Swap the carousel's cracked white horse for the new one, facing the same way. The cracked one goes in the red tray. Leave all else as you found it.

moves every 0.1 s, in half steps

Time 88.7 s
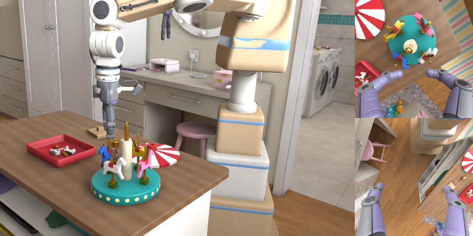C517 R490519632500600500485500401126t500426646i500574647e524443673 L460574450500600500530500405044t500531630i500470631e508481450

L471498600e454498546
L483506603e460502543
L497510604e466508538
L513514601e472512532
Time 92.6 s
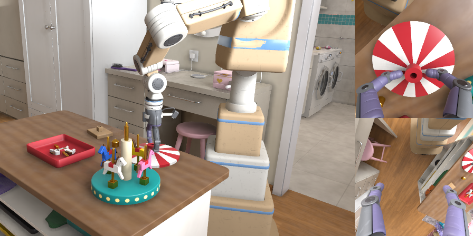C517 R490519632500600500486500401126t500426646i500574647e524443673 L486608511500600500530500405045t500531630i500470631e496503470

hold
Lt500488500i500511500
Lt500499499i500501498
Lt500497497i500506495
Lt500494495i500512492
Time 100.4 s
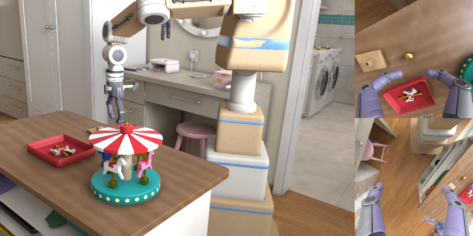C517 R490519632500600500486500401126t500426646i500574647e524443673 L451590525501600500551500414044t500531630i500470631e485490493

L493564534501498502500
L497550514
L500536504
L500518500
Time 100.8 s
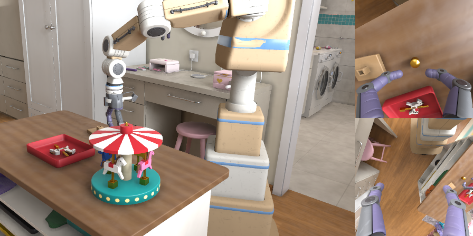C517 R490519632500600500486500401126t500426646i500574647e524443673 L450601529500600500552500414044t500531630i500470631e486499502

hold
hold
L504496498
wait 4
L504498498
L505498496
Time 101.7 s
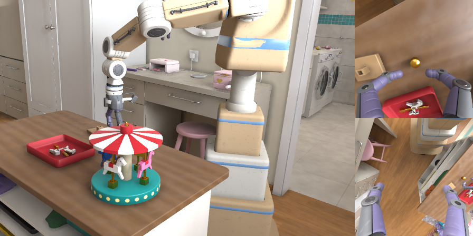C517 R490519632500600500486500401126t500426646i500574647e524443673 L450601529500600500551500414044t500531630i500470631e486499502

hold
hold
hold
L508510499t500497499i500502499
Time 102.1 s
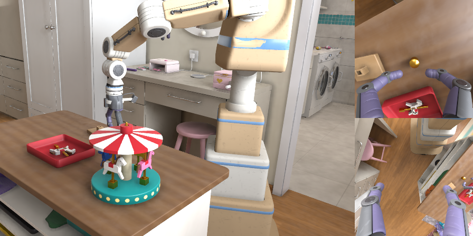C517 R490519632500600500486500401126t500426646i500574647e524443673 L450602528500600500552500414044t500531630i500470631e486499501

L512526497t500494499i500507498
L509534496t500497499i500503499
L506534498t500495499i500507498
L504532500t500501501i500499501
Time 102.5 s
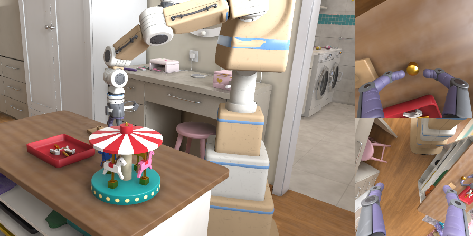C517 R490519632500600500486500401126t500426646i500574647e524443673 L451610528500600500551500414033t500525629i500476629e487505503

L502526499
L502514499
L504504500500500500500
hold
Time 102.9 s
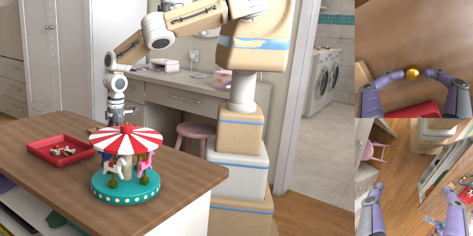C517 R490519632500600500486500401126t500426646i500574647e524443673 L451613528500600500552500414037t500527630i500474630e489508506

hold
hold
Lt500488500i500512500
hold
Lt500494500i500506500
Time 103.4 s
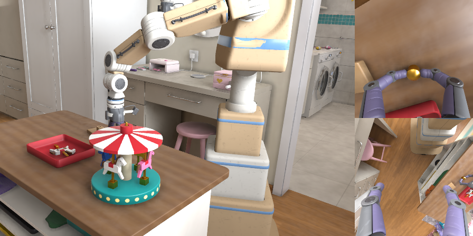C517 R490519632500600500486500401126t500426646i500574647e524443673 L451613528500600500552500414023t500519631i500480631e489508506

Lt500500498i500504497
Lt500495494i500513491
Lt500488491i500521486
L503486497500498500500i500519488
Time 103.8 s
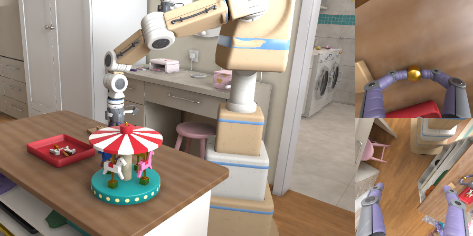C517 R490519632500600500486500401126t500426646i500574647e524443673 L451613528500600500552500414021t500519628i500482628e489508506

L505464496t500485493i500521489
L508442483500492500500e485454461
L515430463498482501500e488444438
L519422444500470500500i500522488e497444416
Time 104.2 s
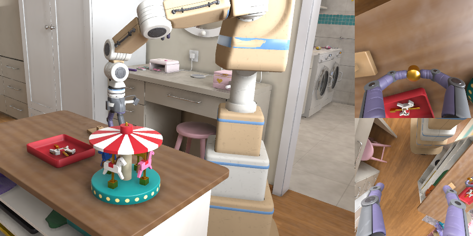C517 R490519633500600500486500401126t500426646i500574647e524443673 L453601522499600499560500420021t500518629i500481629e486499496

L523422431501464497500
L524426424499460498500
L525428422499458498500
L527430421499458498500
